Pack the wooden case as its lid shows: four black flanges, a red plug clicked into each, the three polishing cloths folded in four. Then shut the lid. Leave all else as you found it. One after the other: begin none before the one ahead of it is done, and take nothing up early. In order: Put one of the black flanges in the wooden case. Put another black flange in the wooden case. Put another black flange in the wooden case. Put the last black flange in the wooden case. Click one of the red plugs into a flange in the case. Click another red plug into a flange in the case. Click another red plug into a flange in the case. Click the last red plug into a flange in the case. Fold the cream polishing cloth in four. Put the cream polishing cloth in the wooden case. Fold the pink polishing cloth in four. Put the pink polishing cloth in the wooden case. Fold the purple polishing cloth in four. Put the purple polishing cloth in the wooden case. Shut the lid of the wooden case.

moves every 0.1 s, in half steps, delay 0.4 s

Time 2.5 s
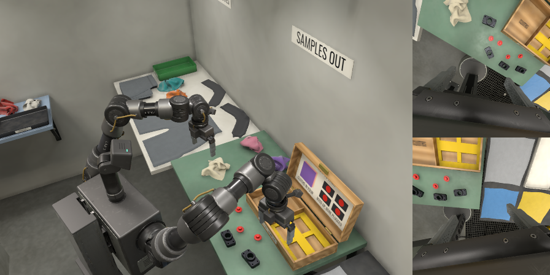C538 R534763449500600500564500423110e480699416 L474752553500600500564500423110e398693551

hold
R500498500 L500498500
R500492500e500492500 L500492500e500492500
R500482500e500482500 L498482500e500482500
R498472500e500472498 L498474500e500472502
R498466500e500466498 L498466500e500466502
R498458500e500460500 L500458502e500460500
R500452500e497454504 L500450502e498456498
R500444500e496450510 L500444500e499456496
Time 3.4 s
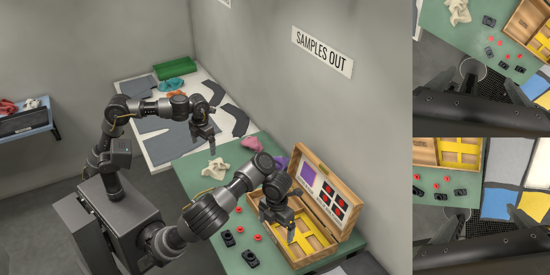C538 R534761449500600500564500423110e480696416 L474750553500600500564500423110e398690551

R500450502e497454506 L500450500e500458498
R500456502e500456500 L500458500e500458500
R500456500e500456500 L500458500e500456500
R500454500e500454500 L500454500e500456500
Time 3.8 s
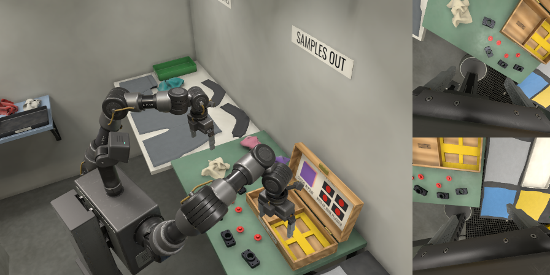C538 R534750449500600500564500423110e479687417 L474739553500600500564500423110e397682550

R498458500e500458498 L500456500e500456500
R498458500e500458498 L498458500e500458500
R500458500e500458500 L498458500e500458500
R500458500e500458500 L500460500e500458500
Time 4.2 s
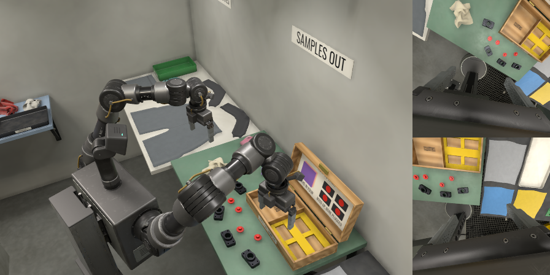C538 R534742449500600500564500423110e479678418 L474731553500600500564500423110e398673550

R500458502e500458500 L500458500e500458500
R500456502e500456500 L500456502e500456500
R500454500e500454500 L500454500e500456500
R498456500e500456498 L498458500e500456500
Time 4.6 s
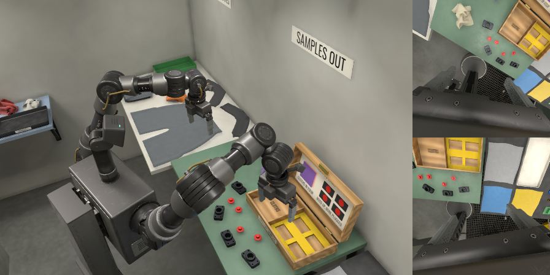C538 R534733449500600500564500423110e479669417 L474722553500600500564500423110e398664550

R498454500e500456500 L498456500e500456500
R500456500e500458500 L500456500e500456500
R500460500e502458498 L500458500e500458500
R500458500e500458498 L500458502e500456500
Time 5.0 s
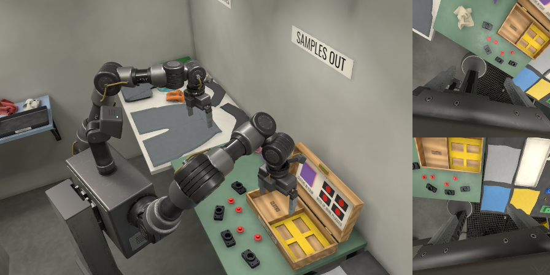C538 R534724449500600500564500423110e479660417 L474713553500600500564500423110e398655550

R500456500e500456500 L500456500e500456500
R500454500e500456502 L500454500e500456500
R498456502e500456500 L498456500e500458500
R498458502e500458500 L498458502e500458500
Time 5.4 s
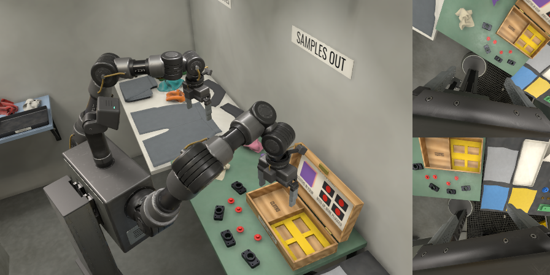C538 R534714449500600500564500423110e479651417 L474703553500600500564500423110e398646550

R500460500e500458498 L500460500e500458502
R500456500e500458500 L500458500e500458500
R500456500e500458500 L500458500e500458500
R500458500e500458500 L500458500e500458500
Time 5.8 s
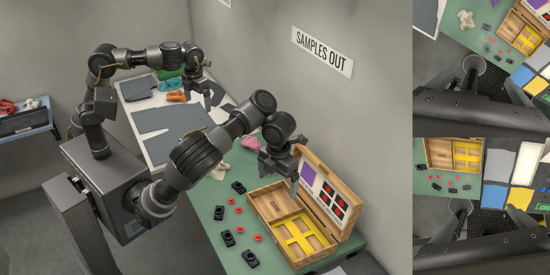C538 R534706449500600500564500423110e479642417 L474695553500600500564500423110e398637550

R500458500e500458498 L500458500e500456500
R498460500e503458496 L498460500e500456502
R498466500e503462492 L498466502e501456504
R500474500e503468492 L500474502e501464504
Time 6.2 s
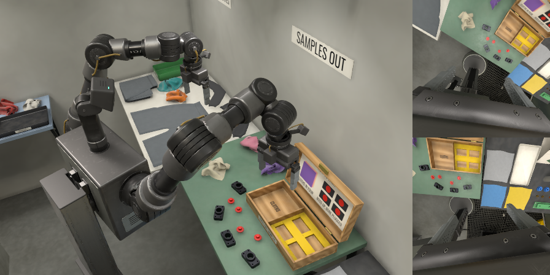C538 R534697449500600500564500423110e479633417 L474686553500600500564500423110e398628550

R500484500e503480496 L500484500e500478502
R500492500 L500492500
hold
hold
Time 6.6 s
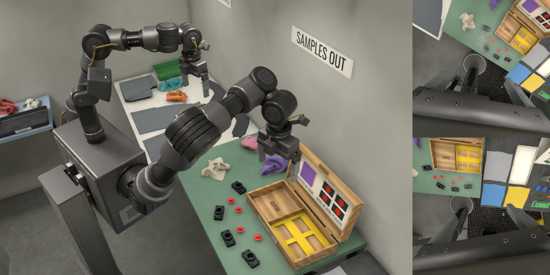C538 R534690449500600500564500423110e480625416 L474679553500600500564500423110e398619551

hold
hold
R500502500500498500500
R503508496498494500500
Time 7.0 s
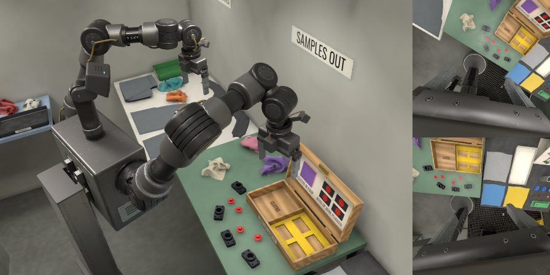C538 R534688449500600500564500423110e480625416 L474677553500600500564500423110e398619551

R505516493498488500500
R510526488498480500500
R513538482496472501500
R516548478496466501500e524524480
R516558476496458501500e529532472
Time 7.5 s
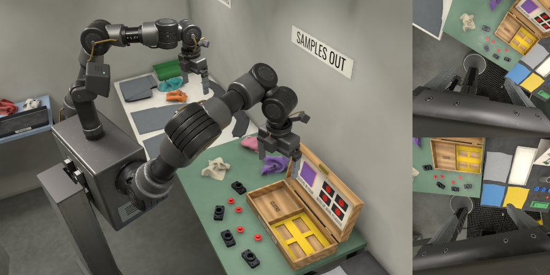C538 R534689448500600499566499425110e480625416 L474677553500600500564500423110e398619551

R518570475496452501500e530536468
R519580473494444501500e530540468
R516590474496438499500e532548465
R516604478498430500500e535558459
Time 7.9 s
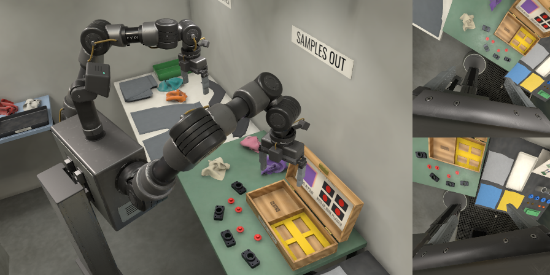C538 R537698445500600497580498441110e485630412 L474677553500600500564500423110e398618551

R515618482498426498500e538570454
R514632488501422496500e541586448
R512640500507426493500e539598446
R513640516512436488500e534610441
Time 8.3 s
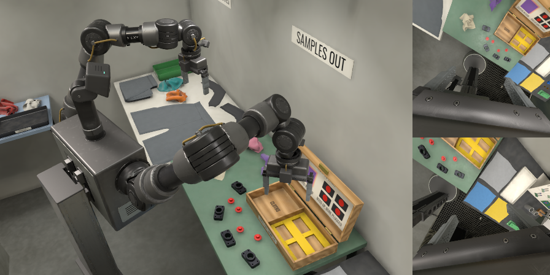C538 R541715439501600494598498478110e492639404 L474677553500600500564500423110e398619551

R513632531517454481500e528620444
R515620541522474477500e521626449
R518606550526494476500e512634451
R519592554528508476500e504644454
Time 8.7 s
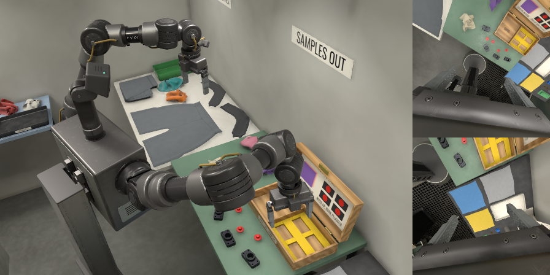C538 R544743438507600499595494531110e500659394 L474677553500600500564500423110e398618551

R519578556530518477500e496648463
R519568556532526479500e485644471
R518558552532530481500e479644480
R516550551531534483500e473646489
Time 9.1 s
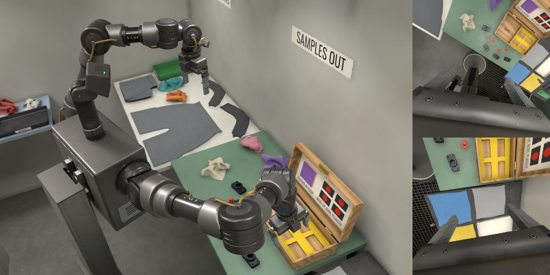C538 R547767446521596516586474543110e503686384 L474677553500600500564500423110e398618551

R512542547529538483500e467644501
R508538540529540487500e460638510
R505534531526540488500e455630517
R500534524524540492500e451624524
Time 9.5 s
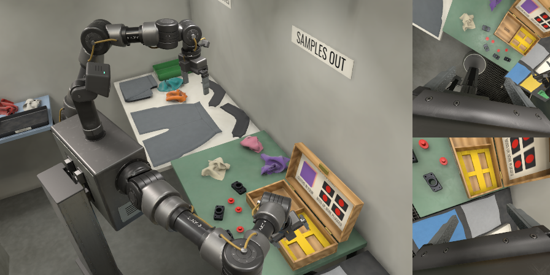C538 R551781457538587531587455520110e499715380 L474677553500600500564500423110e398619551

R497532520521542493500e450618532
R491530515521542497500e447608538
R488528510518540499500e445598539
R485530508516538501500e444590543
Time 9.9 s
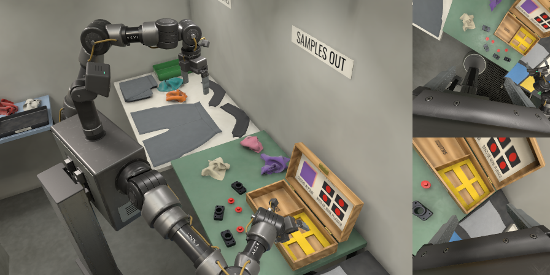C538 R552789464555577534583446487110e491742383 L474677553500600500564500423110e398618551

R483528503514538502500e448582544
R480526501512536502500e450570546
R478524500510532504500e452560543
R478522500509528506500e457552541
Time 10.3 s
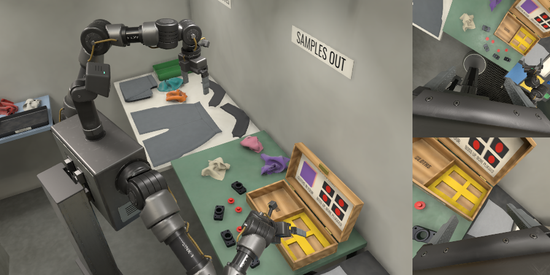C538 R551795467565571527574449456110e480763391 L474677553500600500564500423110e398618551

R478520500507526505500e461544540
R480518499505522505500e466536535
R482516499505518505500e471528528
R486512500504514503500e476520522
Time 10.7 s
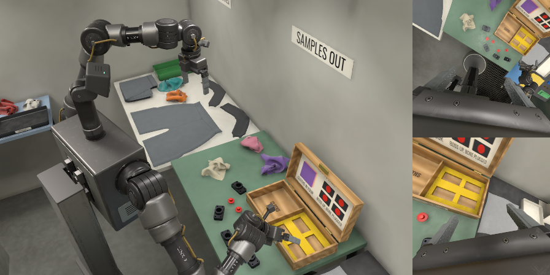C538 R546801467568571516562456435110e470775400 L474677553500600500564500423110e398618551

R488508498502510502500e483516517
R492506499502506502500
hold
hold
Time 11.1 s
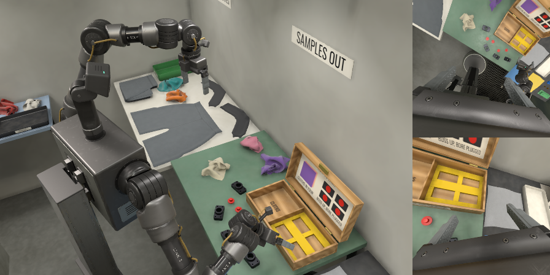C538 R543804467567573510553461425110e464782406 L474677553500600500564500423110e398618551

hold
R498502502500500502500e479526541
R493504505501502504492e455550590
R487510508501502508500e429568657
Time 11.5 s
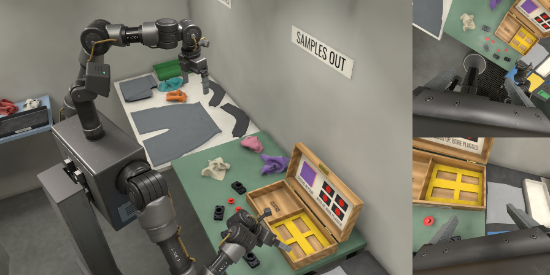C538 R541806467567574508551462423110e462783408 L474677553500600500564500423110e398618551

R480516509500502512500e425560694
R472524512501502516500e431536709
R461534514504504523490e439508711
R457538515504504525500e452490668
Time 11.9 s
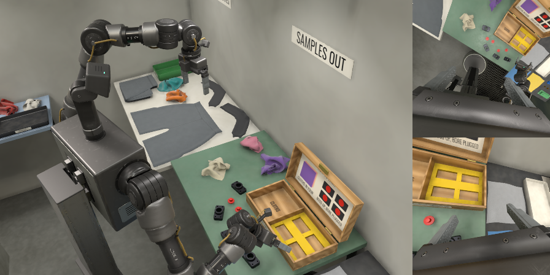C538 R541806467565575508551464422110e454792425 L474677553500600500564500423110e398618551

R470524511501502516500e468494568
Re478504484
Re480508450
Re480508448
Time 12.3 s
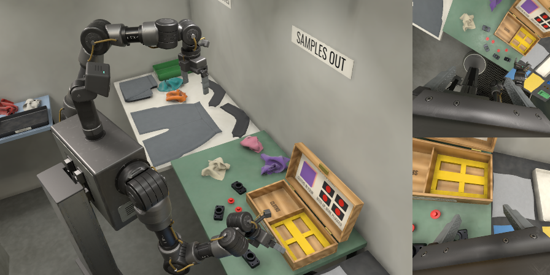C538 R534812470555583510555473421092e441795466 L474677553500600500564500423110e398618551

Re482506448
Re486504451
Re490502452
Re493502454
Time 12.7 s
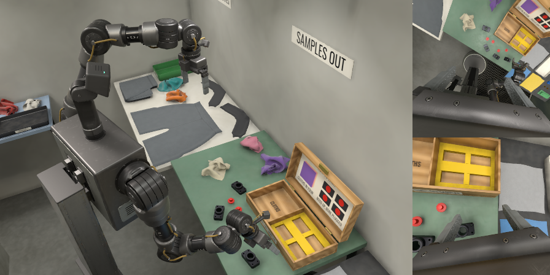C538 R532814471551586509555476420092e437796461 L474677553500600500564500423110e398618551

R498502500500500500490e495502459
R483516505502502511500e490500500
R461534514506502523480e482498546
R450544522507502532500e481496566
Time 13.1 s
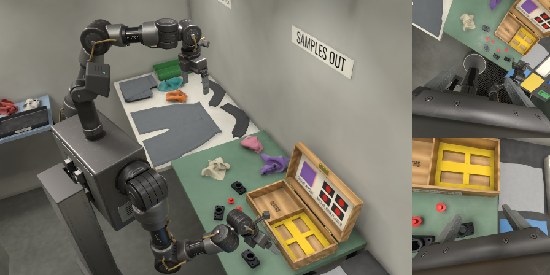C538 R532814471551586509555476420092e435797451 L474677553500600500564500423110e398618551

R447546524505502531494e487494555
R456540519504504527500e492494537
R464532512504504523497e494496521
R474522508503502517500e499500508
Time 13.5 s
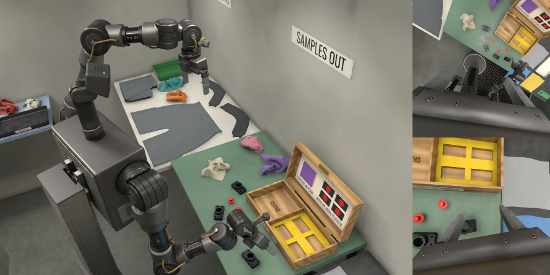C538 R527819472541590511557484419072e432796457 L474677553500600500564500423110e398619551

R483514505502500511500
R491506503501500506500e501500496
Re501500494
R500500502
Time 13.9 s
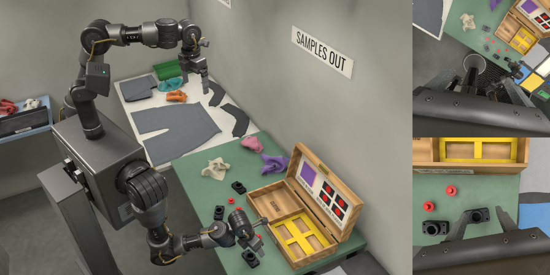C538 R518826476525596514557497418063e431795463 L474677553500600500564500423110e398618551

hold
hold
hold
R498502500
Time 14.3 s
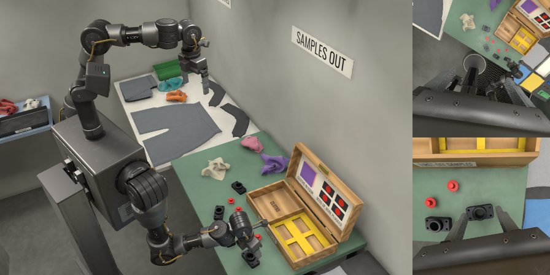C538 R517828477521597514557500418063e431795462 L474677553500600500564500423110e398618551

R498504500500502500497
R496508501
R496510501500504500500
R496512501500504500495
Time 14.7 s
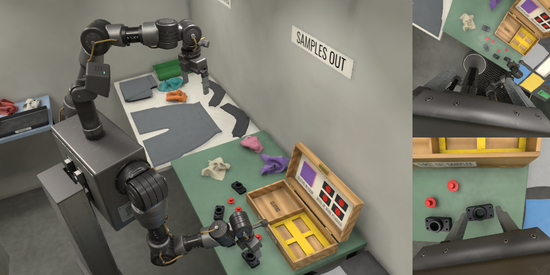C538 R517828477521597514557500418063e431796462 L474677553500600500564500423110e398618551

R496512499
R496512501500502498500
R496510501500504498497
R496510501
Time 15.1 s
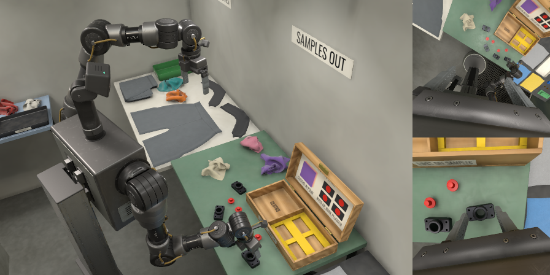C538 R516830477521597514555500416057e430796460 L474677553500600500564500423110e398618551

R496512499500502500500
R498512502500502500500
R498510502500504500500
R498510502
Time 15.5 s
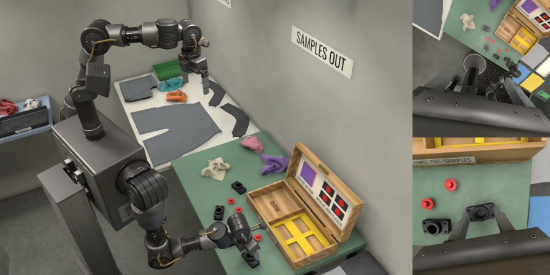C538 R515832477522597513553499415054e428796459 L474677553500600500564500423110e398618551

R498512500
R498512500
R498512500
R500512500
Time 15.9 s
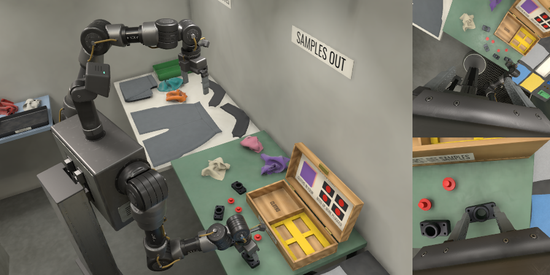C538 R515834477522597513551499414054e427796457 L474677553500600500564500423110e398618551

R500512500
R500510500
R500508500
R500506500
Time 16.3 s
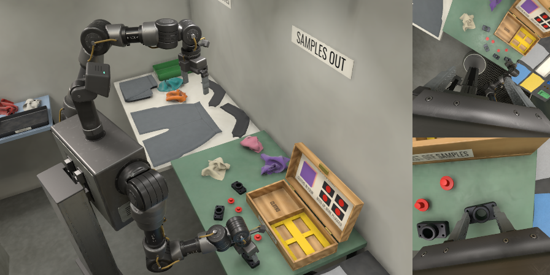C538 R515837477522597513551500414054e427796456 L474677553500600500564500423110e398618551

hold
hold
R500500500500500500471
hold
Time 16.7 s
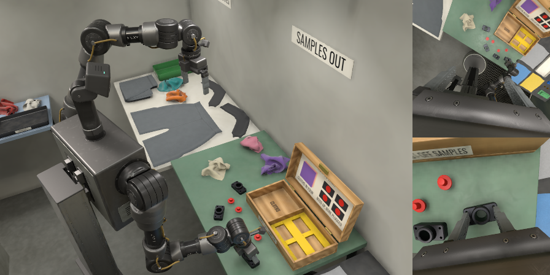C538 R515839477522597513551500414054e427796456 L474677553500600500564500423110e398618551

hold
hold
hold
hold
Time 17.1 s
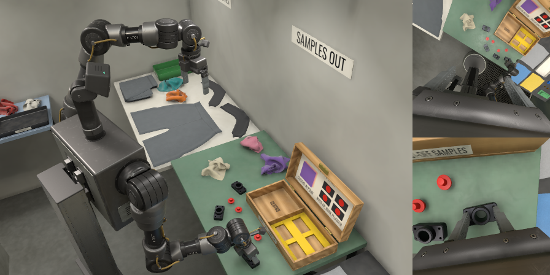C538 R515839477522597513551500414039e427796456 L474677553500600500564500423110e398618551

hold
hold
R500494500
R502484500
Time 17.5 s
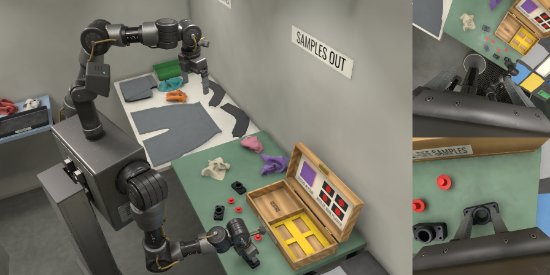C538 R515839477522597513551500414039e427796456 L474677553500600500564500423110e398618551

R504468503
R508454503
R526448502500504500500
R549452500500508500500
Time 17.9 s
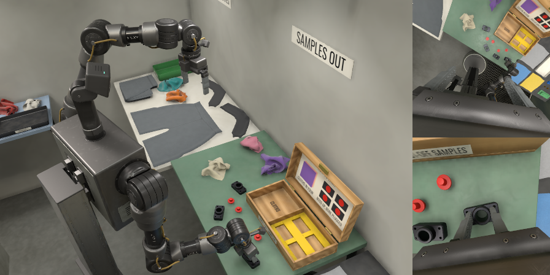C538 R515838477522597513551500414039e427796456 L474677553500600500564500423110e398618551

R570460495500510500500
R580466495500510500500
R582466493500512500500
R580466495500512498500
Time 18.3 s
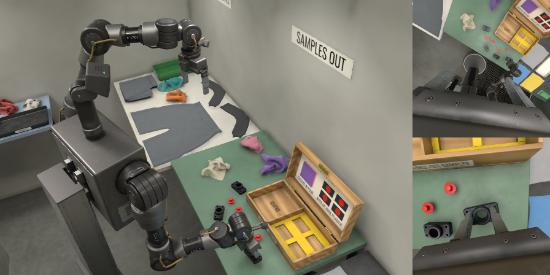C538 R520829478523597512549500413039e434796458 L474677553500600500564500423110e398618551

R580470497500512498500
R579474503500512500500
R579480511
R578486517
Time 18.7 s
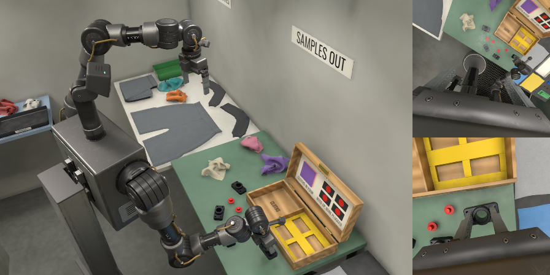C538 R537823476523597511542500409039e451795459 L474677553500600500564500423110e398618551

R579494523
R578498529500502498500
R578500531
R576502531
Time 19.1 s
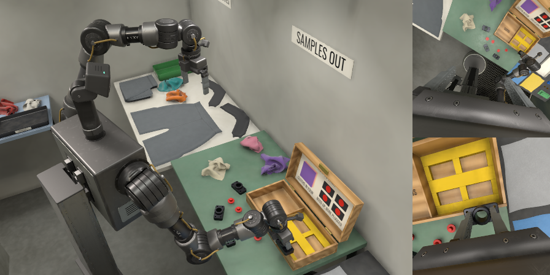C538 R553820478523597509537500407039e468790460 L474677553500600500564500423110e398618551

R572514530
R564524527
R553528523
R542524517
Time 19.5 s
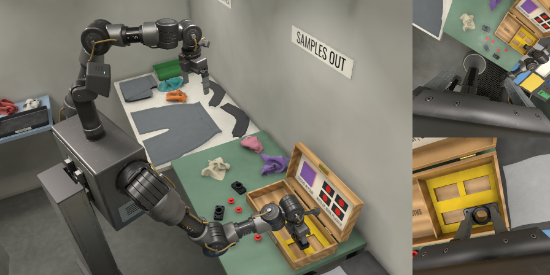C538 R570821484524597509536500407039e483783462 L474677553500600500564500423110e398618551

R526518512
R515508509
R505502505
hold
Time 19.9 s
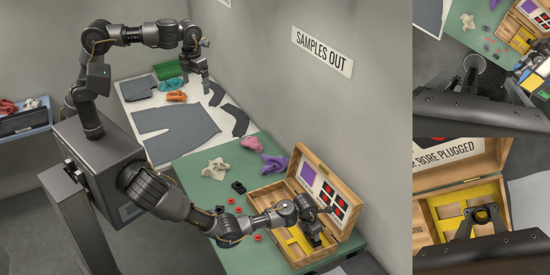C538 R582827489524597509536500407039e493775465 L474677553500600500564500423110e398618551

hold
hold
hold
hold
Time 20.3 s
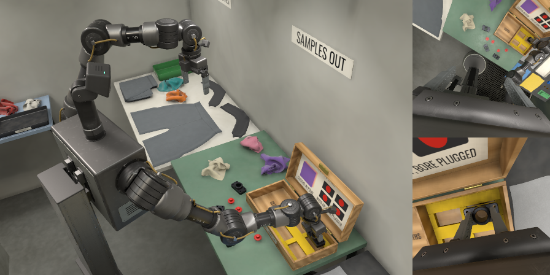C538 R584828490524597509536500407039e496773465 L474677553500600500564500423110e398618551

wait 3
R498496502
R496498501
R496502499
R498506500
R498506500
R498506502
R496508501500498500500
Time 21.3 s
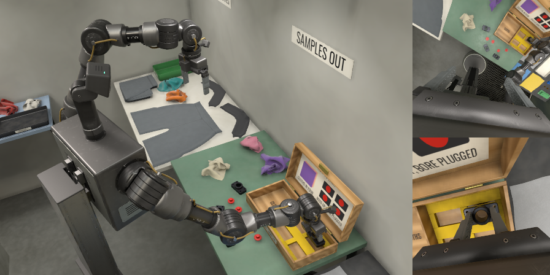C538 R584829490524597509536500407039e495773465 L474677553500600500564500423110e398618551

R498508502
R498508500
R498508500
R498508500
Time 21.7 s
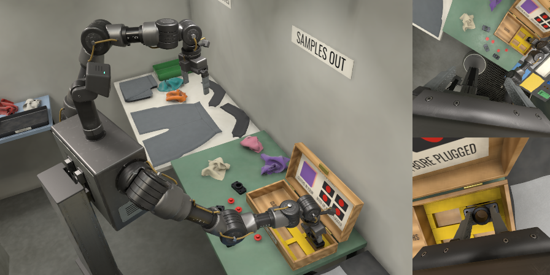C538 R584831490524597509536500407039e495773465 L474677553500600500564500423110e398618551

R498508500
R500506500
R498508500
R498510500
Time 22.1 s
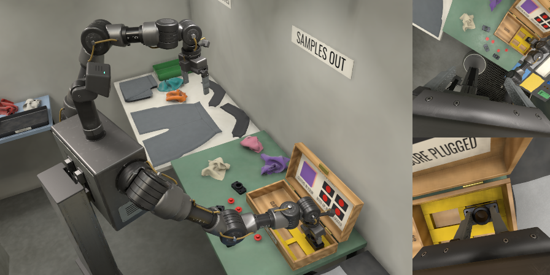C538 R583834490524597509537500407039e495773465 L474677553500600500564500423110e398618551

R498496500
hold
hold
hold
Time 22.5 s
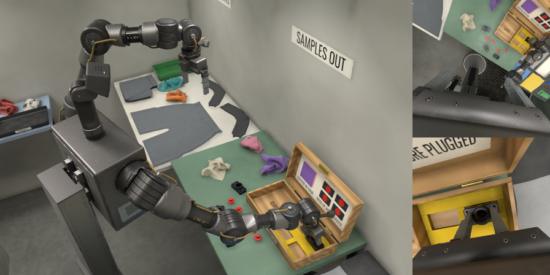C538 R584835490524597509537500407039e496773465 L474677553500600500564500423110e398618551

hold
hold
hold
hold
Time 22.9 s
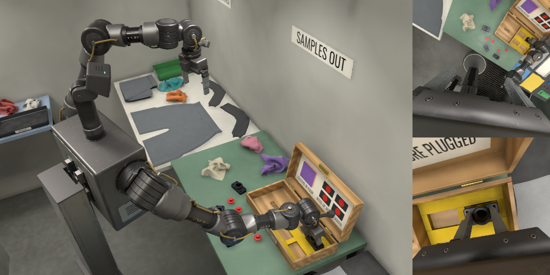C538 R583835490524597509537500407039e495773465 L474677553500600500564500423110e398618551

R502496500502502498500
hold
R500498502
R500500502
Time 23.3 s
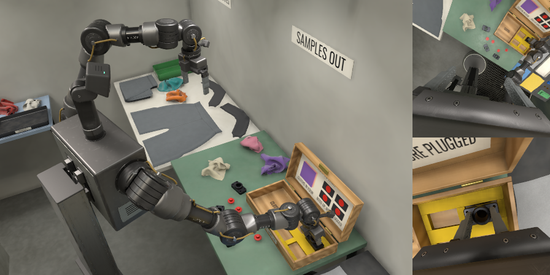C538 R583835490524597509537500407039e495773465 L474677553500600500564500423110e398618551

R500502500
R500504500
R500504500
R498504500
